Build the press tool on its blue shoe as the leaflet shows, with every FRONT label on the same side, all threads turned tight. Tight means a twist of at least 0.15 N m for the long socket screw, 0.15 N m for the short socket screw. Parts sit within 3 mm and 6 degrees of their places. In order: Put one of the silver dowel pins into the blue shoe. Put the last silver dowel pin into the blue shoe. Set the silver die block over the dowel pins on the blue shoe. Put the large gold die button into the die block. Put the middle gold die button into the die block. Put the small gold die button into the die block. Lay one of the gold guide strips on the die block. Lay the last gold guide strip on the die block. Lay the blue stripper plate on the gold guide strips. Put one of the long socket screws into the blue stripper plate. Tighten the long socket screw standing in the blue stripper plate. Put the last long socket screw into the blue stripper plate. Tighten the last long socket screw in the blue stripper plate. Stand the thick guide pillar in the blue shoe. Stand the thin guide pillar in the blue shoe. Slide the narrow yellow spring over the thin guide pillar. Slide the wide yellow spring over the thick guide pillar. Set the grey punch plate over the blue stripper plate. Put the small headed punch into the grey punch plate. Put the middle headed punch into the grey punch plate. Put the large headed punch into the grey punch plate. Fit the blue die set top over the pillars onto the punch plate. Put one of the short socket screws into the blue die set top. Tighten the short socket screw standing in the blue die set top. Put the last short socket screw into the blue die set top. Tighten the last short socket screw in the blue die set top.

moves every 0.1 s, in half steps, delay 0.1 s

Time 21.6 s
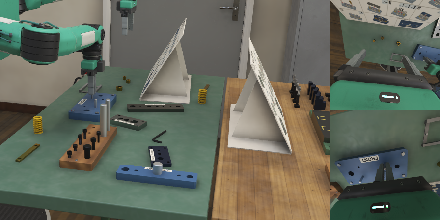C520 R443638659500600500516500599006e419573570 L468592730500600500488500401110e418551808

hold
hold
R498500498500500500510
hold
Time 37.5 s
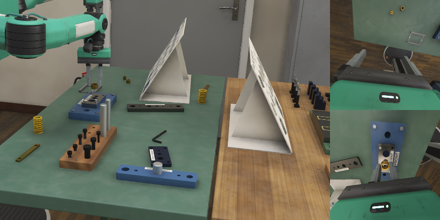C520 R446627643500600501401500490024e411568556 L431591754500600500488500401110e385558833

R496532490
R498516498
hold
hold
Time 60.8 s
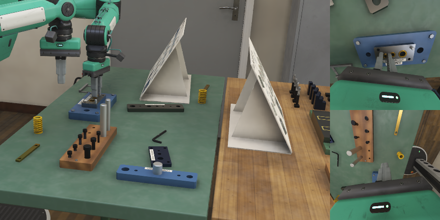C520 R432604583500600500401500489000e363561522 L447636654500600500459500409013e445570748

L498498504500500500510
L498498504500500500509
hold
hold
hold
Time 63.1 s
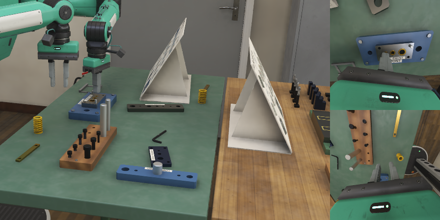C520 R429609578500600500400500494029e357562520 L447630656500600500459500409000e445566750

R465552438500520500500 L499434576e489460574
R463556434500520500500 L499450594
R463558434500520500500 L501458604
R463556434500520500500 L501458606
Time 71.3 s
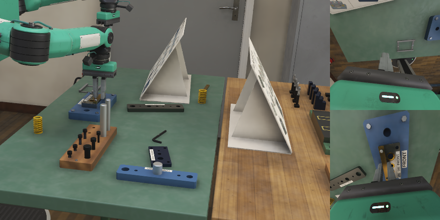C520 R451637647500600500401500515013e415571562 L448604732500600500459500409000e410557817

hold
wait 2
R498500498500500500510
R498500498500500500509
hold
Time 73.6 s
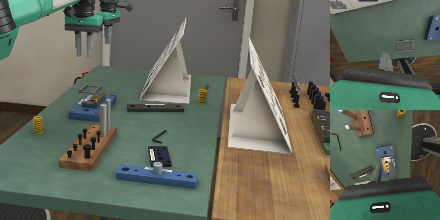C520 R441593622500600500401500515022e396552542 L448604732500600500459500409000e410557817

hold
hold
hold
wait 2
R498500502
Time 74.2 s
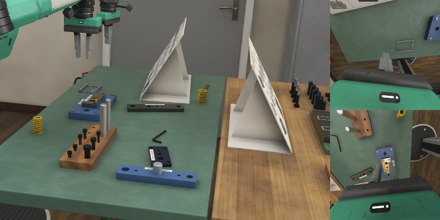C520 R441594622500600500401500515022e396552542 L448604732500600500459500409000e410557817

hold
hold
R498498500
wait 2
B502499505
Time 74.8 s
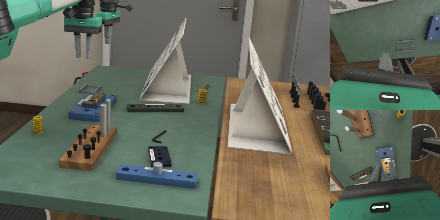C520 R441594622500600500401500515022e396552542 L448604732500600500459500409000e410557817

B506498513
B511496523
B515494533
B519493542
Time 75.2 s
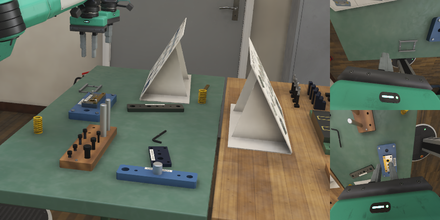C520 R449594628500600500400500509022e409552545 L449604738500600500465500406000e405557821

B523492550
B526491557
B529490565
B532490571
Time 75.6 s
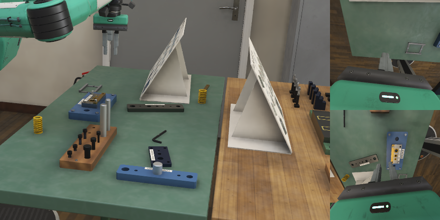C520 R466594645500600500400500492022e440552557 L448604753500600500481500402000e391557828

B535489575
B537488579
B538488582
B538488583
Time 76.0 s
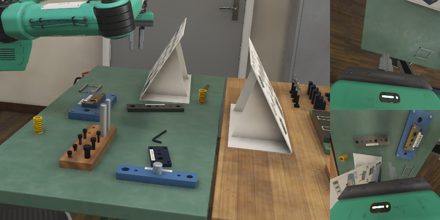C520 R486594673500600500405500469022e481552582 L443604775500600500504500400000e371557834

B538488583
B538488582
B537489579
B535489576
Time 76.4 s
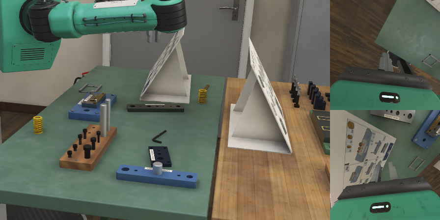C520 R498594707500600500415500447022e515552617 L433604795500600500528500404000e348557836

B532489572
B530490566
B527491559
B524492552
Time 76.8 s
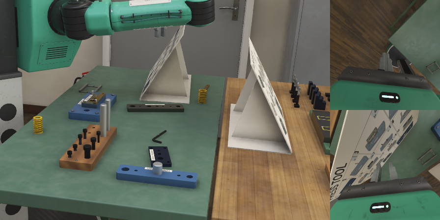C520 R502594736500600500427500432022e537552651 L420604810500600500546500411000e329557833

B520493544
B516494535
B511496525
B507498515
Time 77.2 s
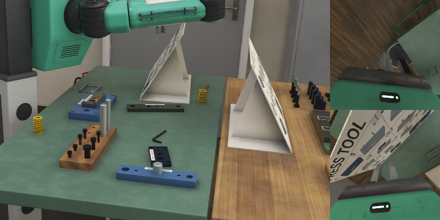C520 R502594752500600500435500424022e545552671 L413604817500600500556500417000e320557829

hold
hold
hold
hold
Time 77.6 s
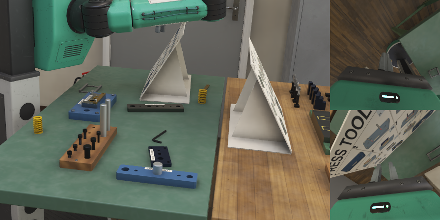C520 R502594754500600500435500424022e546552673 L412604817500600500557500418000e319557829

hold
R500480498
R502456496500502500500
R508428490500506500500
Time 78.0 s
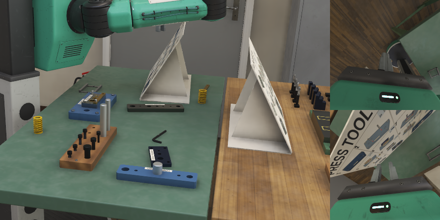C520 R502590754500600500435500424022e546550673 L412604817500600500557500418000e319557829

R518412486500514500500
R536416476500524500500e496462472
R550434469500532500507e495452452
R558458465500538500500e499470444
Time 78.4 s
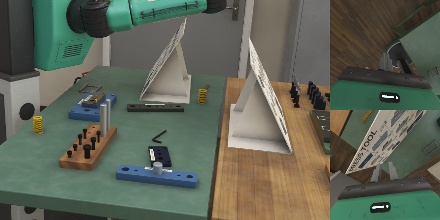C520 R509574750500600500424500435028e545542667 L412604817500600500556500417000e319557829

R560478463500540500500e501490450
R562490465500540500500
R560492465500538500500
R558490465500538500500
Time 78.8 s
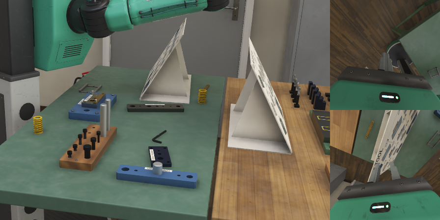C520 R522571742499600500408499460029e545541656 L412604817500600500557500417000e319557829

R558490465500538500500
R558492465500540498500
R560496465500540498500
R560504465500538500500
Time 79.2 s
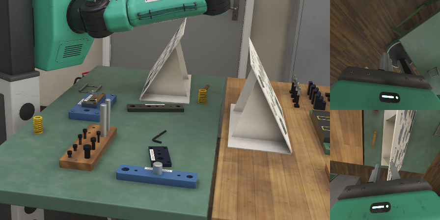C520 R535569735500600500401500488029e545543647 L412604817500600500556500417000e319557829

R558518467500538500500e498512464
R558542467500538500500
R554566469500536500500
R544588474500528500500
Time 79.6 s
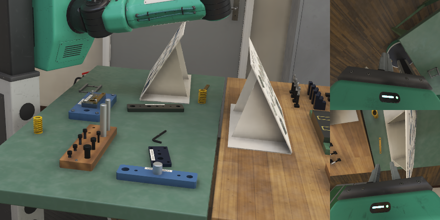C520 R548578728499600500401499516029e545548639 L412604817500600500557500417000e319557829

R530600482500520498500
R518606488500512498500
R508608492500508500500e500532484
R502610496e500524490
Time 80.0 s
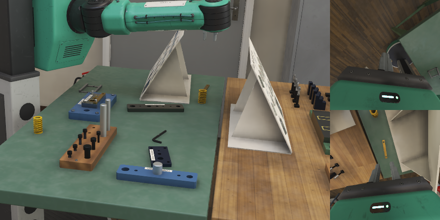C520 R553601726499600500404499526029e545556634 L412604817500600500557500417000e319557829

R500610498
R498610500
R498606500
R498594500
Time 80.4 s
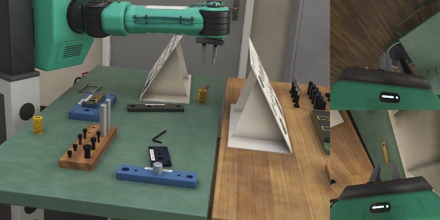C520 R553625725499600500404499527029e545562633 L412604817500600500557500417000e319557829

R498580500
R498558500
R498536500
R498516498
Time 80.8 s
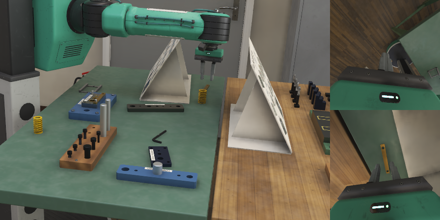C520 R553638726499600500404499527029e546566634 L412604817500600500556500417000e319557829

R498504498
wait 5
R498498500
hold
R498498500
hold
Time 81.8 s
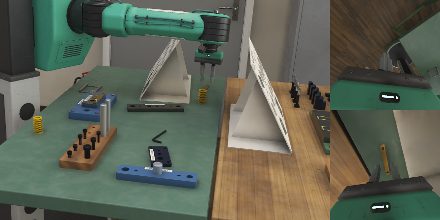C520 R553639726499600500404499527029e546566634 L412604817500600500557500417000e319557829

hold
R498508500
R496520500
R496528500
R498532500e504500512
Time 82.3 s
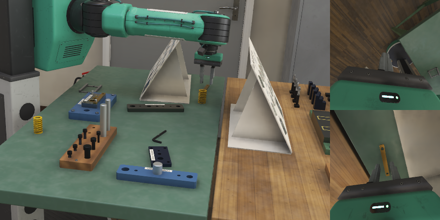C520 R553643726499600500404499527029e546567635 L412604817500600500556500417000e319557829

R498526500e502502512
R498518500
hold
R498502500
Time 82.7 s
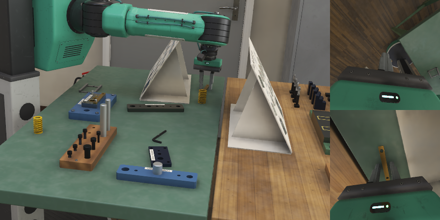C520 R553647726499600500404499527029e546568636 L412604817500600500556500417000e319557829

hold
R498498500500500500471
hold
hold
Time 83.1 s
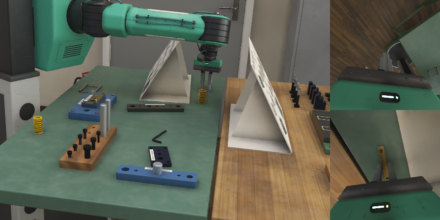C520 R553647726499600500404499527013e546568636 L412604817500600500556500417000e319557829

hold
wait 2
R498480498
R500460498
R502444498
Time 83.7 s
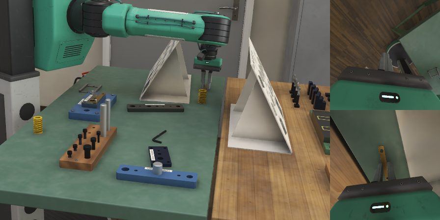C520 R553644726499600500404499527013e546567636 L412604817500600500557500417000e319557829

R506436498
R514426498
R520416498
R518408496
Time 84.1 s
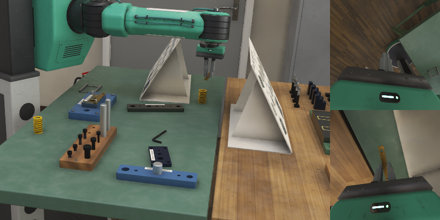C520 R556629726499600500404499527013e546564634 L412604817500600500557500417000e319557829

R512402498e500472504
R504396498e500468508
R500392498e500468510
R498392498e500470512
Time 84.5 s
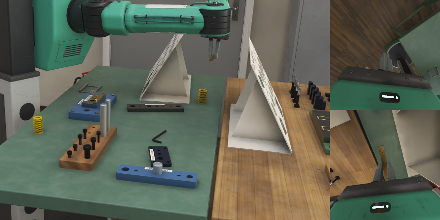C520 R558607726499600500404499527013e545558634 L412604817500600500556500417000e319557829

R498392500e500468514
R496394498e500468518
R496396498e500468520
R498408498e500470520
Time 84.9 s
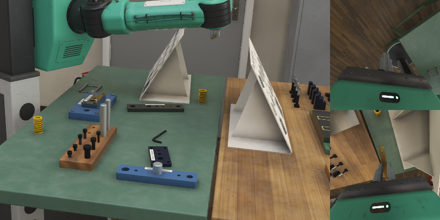C520 R558585726499600501404499527013e545551636 L412604817500600500557500417000e319557829

R498424498
R498444500
R498464500
R498480498
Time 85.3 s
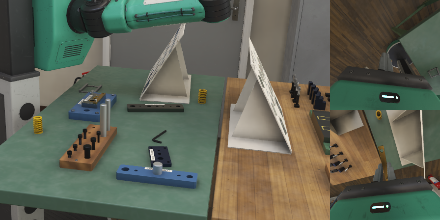C520 R558573726499600500404499527013e545547638 L412604817500600500556500417000e319557829

hold
hold
hold
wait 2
B498503494
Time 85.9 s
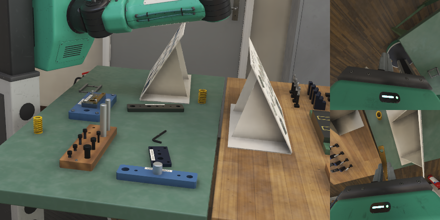C520 R558572726499600500404499527013e545547639 L412604817500600500556500417000e319557829

B496509484
B492516471
B489522460
B487527449
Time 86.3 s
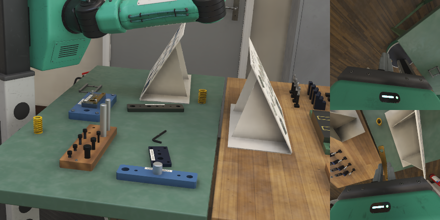C520 R554572714499600500406499534013e534547628 L416604816500600500550500413000e324557836

B485532440
B483536432
B482539427
B482541423
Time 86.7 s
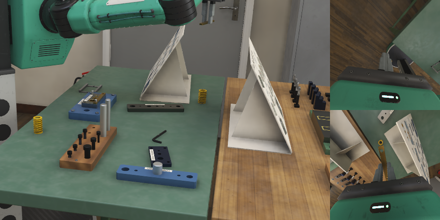C520 R541572685499600501414499552013e505547605 L426604813500600500532500405000e339557849

B481543420
B481543420
B481541423
B482539427
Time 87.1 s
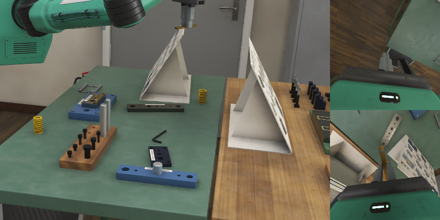C520 R519572656500600501429499570013e466547586 L436604806500600500510500400000e361557862

B483536433
B485532440
B488527450
B490521460
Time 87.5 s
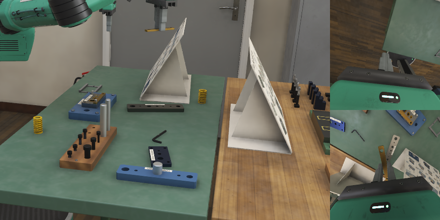C520 R498572637500600501442499582013e433547578 L442604800500600500492500400000e379557868

B493514472
B496508484
hold
hold
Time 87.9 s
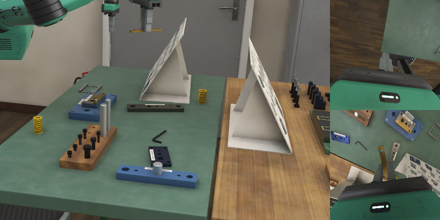C520 R491572632500600501447499585013e422547576 L445604798500600500486500401000e384557869

hold
hold
hold
R496478502
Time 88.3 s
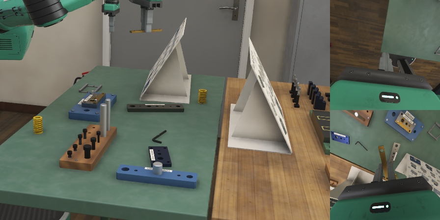C520 R491572632500600501447499585013e422547576 L445604798500600500486500401000e384557869

R492468502500496500500
R468488510500484500500
R442524517500474500500
R426560523500466500500
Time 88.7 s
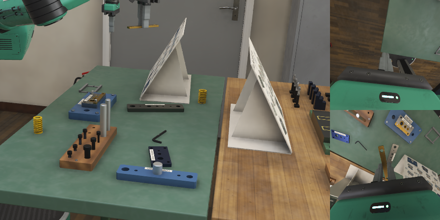C520 R485571634500600501438499579013e420547574 L445604798500600500486500401000e384557869

R422580523500462500500
R422590525500462500500
R422592525500462500500
R422592525500462502500e466524478
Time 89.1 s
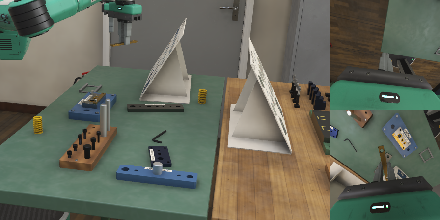C520 R469590639500600500419500559013e413555568 L445604798500600500486500401000e384557869

R420590525502462502500
R420590525502462500500
R422590525500462500500
R426588523500464500500
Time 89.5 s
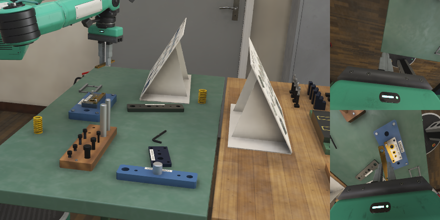C520 R452609644500600500406500534013e406560564 L445604798500600500486500401000e384557869

R432586521500466500500
R450578517502476502500
R470568510502486502500
R486552504500494500500
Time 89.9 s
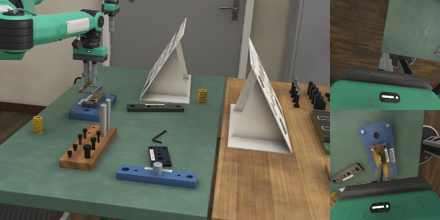C520 R442626648499600501401499516013e404565563 L445604798500600500486500401000e384557869

R494534502
R498516502
hold
hold
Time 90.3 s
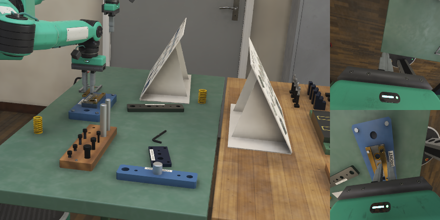C520 R441631648500600500401500515013e405566563 L445604798500600500486500401000e384557869

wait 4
R496498498
hold
hold
hold
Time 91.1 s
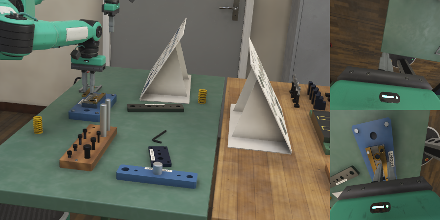C520 R441631648500600500401500515013e404566563 L445604798500600500486500401000e384557869

R498506500
R496514502
R496516502
R498514500
R498516498
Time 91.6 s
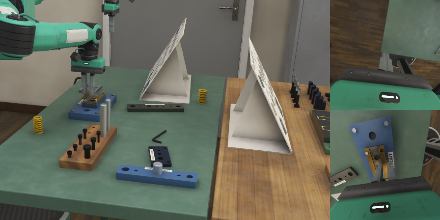C520 R441634648500600500401500515013e404567563 L445604798500600500486500401000e384557869

R498514500500500500500
R496508500
hold
hold
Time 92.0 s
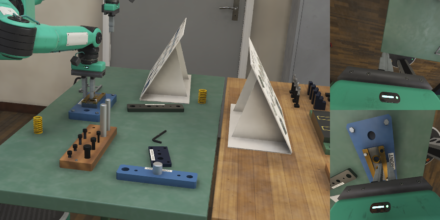C520 R441637648500600500401500515013e405567564 L445604798500600500486500401000e384557869

hold
hold
hold
R498500500500500500510
R498500500500500500509
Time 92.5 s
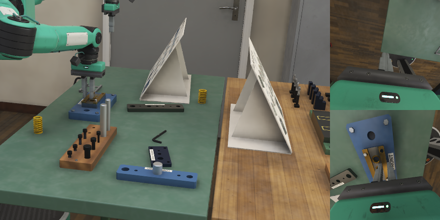C520 R441637648500600500401500516013e405567564 L445604798500600500486500401000e384557869

hold
hold
R500496500
R500480500e502488500 Le502498498
R504460496
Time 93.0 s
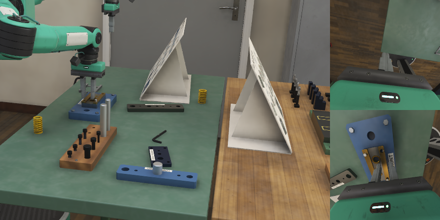C520 R441636648500600500401499516022e405567564 L445604798500600500486500401000e384557869

R524446480500498500500
R546448462500496500540
R569466447500494500540
R583488437500494500536
